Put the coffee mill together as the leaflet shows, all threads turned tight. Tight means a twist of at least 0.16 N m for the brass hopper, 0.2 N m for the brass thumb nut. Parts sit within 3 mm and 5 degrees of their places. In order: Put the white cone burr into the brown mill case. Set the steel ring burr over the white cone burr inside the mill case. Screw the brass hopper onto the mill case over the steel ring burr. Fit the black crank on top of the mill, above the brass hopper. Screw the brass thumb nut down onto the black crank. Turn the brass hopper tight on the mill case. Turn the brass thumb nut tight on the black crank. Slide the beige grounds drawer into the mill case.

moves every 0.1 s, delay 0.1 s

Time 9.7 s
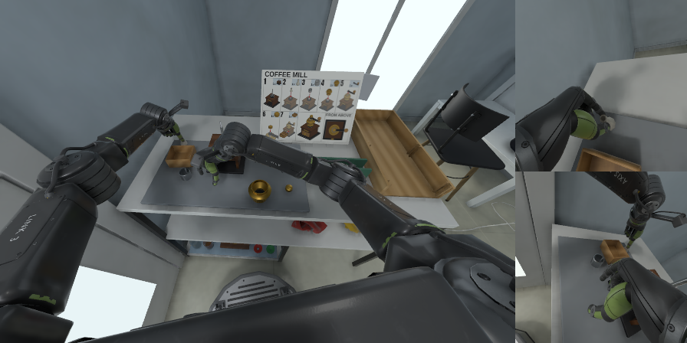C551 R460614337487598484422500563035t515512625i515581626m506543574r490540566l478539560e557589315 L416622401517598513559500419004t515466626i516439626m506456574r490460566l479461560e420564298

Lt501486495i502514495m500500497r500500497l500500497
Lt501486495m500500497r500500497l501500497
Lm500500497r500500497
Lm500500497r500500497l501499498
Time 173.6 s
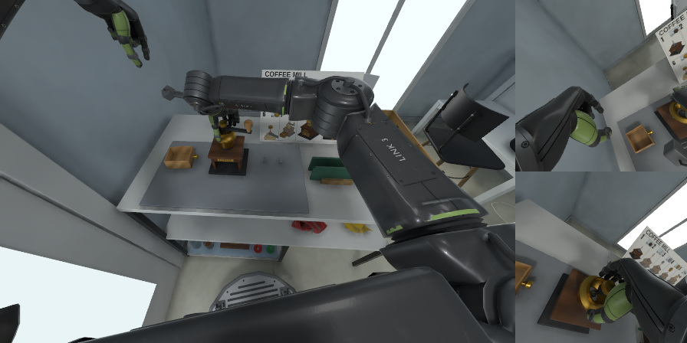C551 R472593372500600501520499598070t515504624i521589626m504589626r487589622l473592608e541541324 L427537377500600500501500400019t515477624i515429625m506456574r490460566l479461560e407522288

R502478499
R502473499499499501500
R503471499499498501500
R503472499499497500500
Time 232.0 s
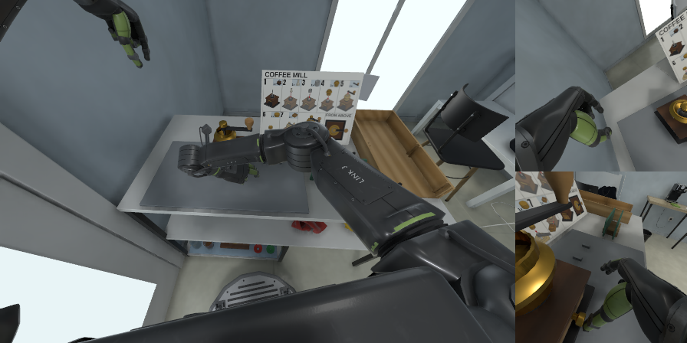C551 R486624351502590542600500495096t515487623i524605624m506606625r490540566l479539560e530563320 L427537377500600500501500400019t515477624i515429625m506456574r490460566l479461560e407523288

R502499503e501505499
R502499503e500503499
R502499503t502501500e499500500
R501499504t503501501
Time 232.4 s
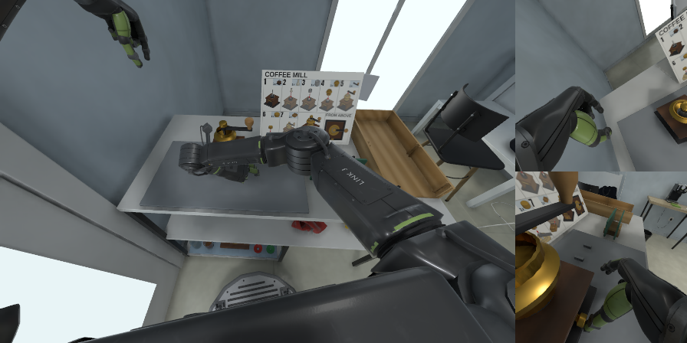C551 R486624352502591542600500495096t513487622i524605624m506606625r490540566l479539560e530565319 L427537377500600500501500400019t515477624i515429625m506456574r490460566l479461560e407523288

R501499499500500500500t504501501
Rt506502501
Rt506501501
hold
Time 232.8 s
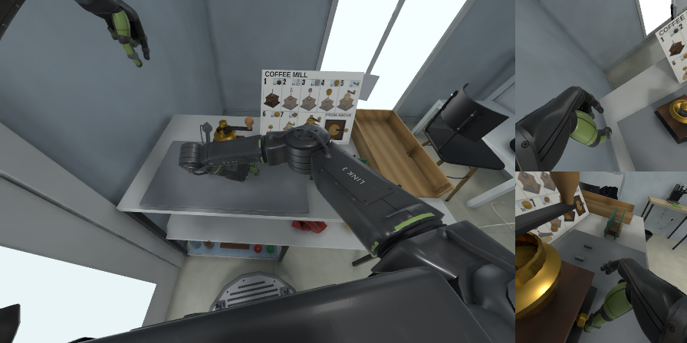C551 R486624352502591542600500496096t513487623i524605624m506606625r490540566l479539560e531564320 L427537377500600500501500400019t515477624i515429625m506456574r490460566l479461560e407522288

Rt506502501
hold
R501499499
R501499492t506501501
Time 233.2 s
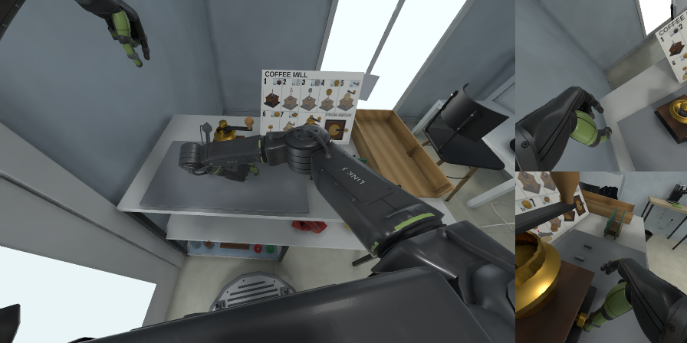C551 R486624352502591542600500496096t514488623i524605624m506606625r490540566l479539560e531564320 L427537377500600500501500400019t515477624i515429625m506456574r490460566l479461560e407522288

R501497484t506501501e499494501
R500491477t502500500e497484502
R499483474t497499500e495478502
R499477476t496499499e497473502
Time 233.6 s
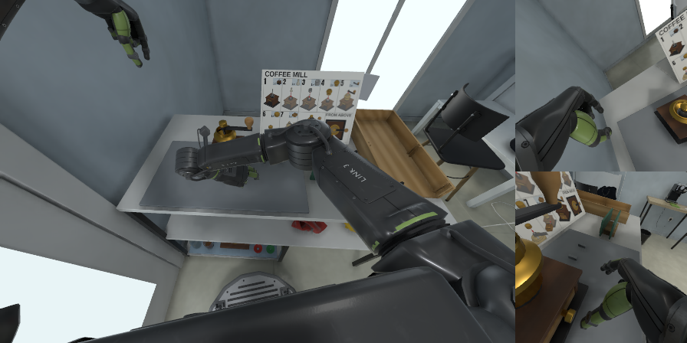C551 R486622345502590543600500496096t519489624i524605624m506606625r490540566l479539560e530561320 L427537377500600500501500400019t515477624i515429625m506456574r490460566l479461560e407523288

R500475481e495471501
R501479487t498500500e496477500
R501484492e498486500
R501493495e499495500
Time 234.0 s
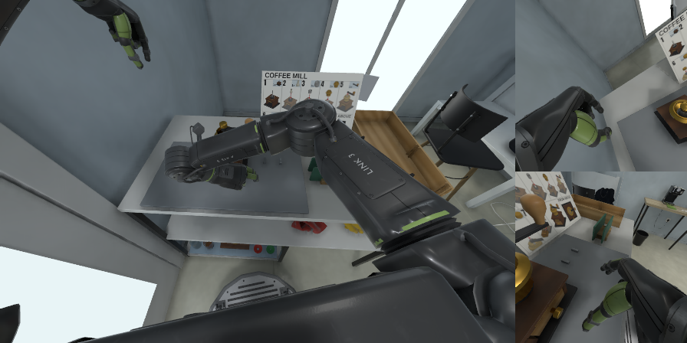C551 R486614338502590543600500496096t515488623i524605624m506606625r490540566l479539560e529551321 L427538377500600500501500400019t515477624i515429625m506456574r490460566l479461560e406523288

hold
hold
hold
hold
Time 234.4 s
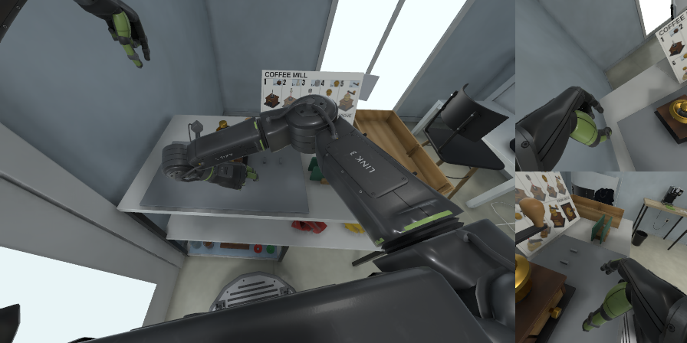C551 R486612337502591542600500495096t515488623i524605624m506606625r490540566l479539560e529548321 L427537377500600500501500400019t515477624i515429625m506456574r490460566l479461560e407523288

hold
hold
R501499500
hold
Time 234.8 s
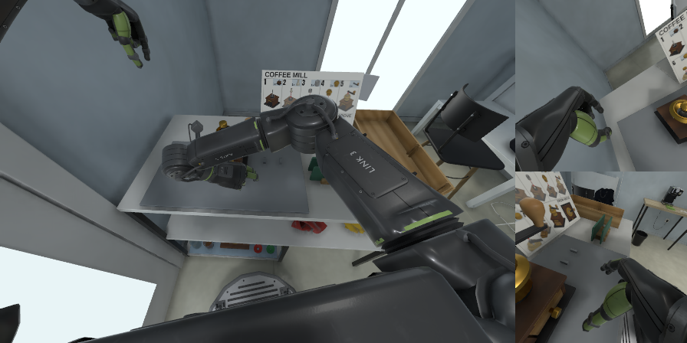C551 R486612337502591542600499495096t515488623i524605624m506606625r490540566l479539560e529548321 L427537377500600500501500400019t515477624i515429625m506456574r490460566l479461560e407523288

hold
hold
hold
hold
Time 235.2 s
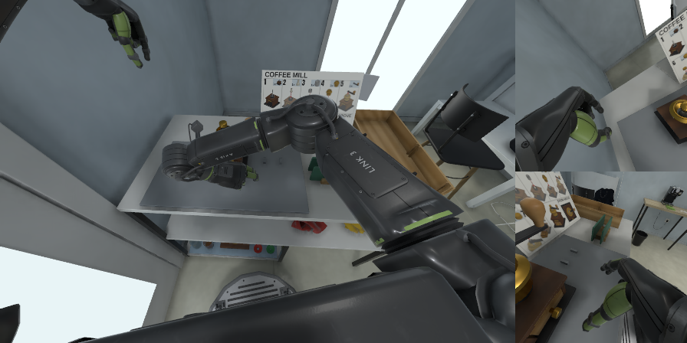C551 R486612337502591542600500495096t515488623i524605624m506606625r490540566l479539560e529548321 L427537377500600500501500400019t515477624i515429625m506456574r490460566l479461560e407523288

done
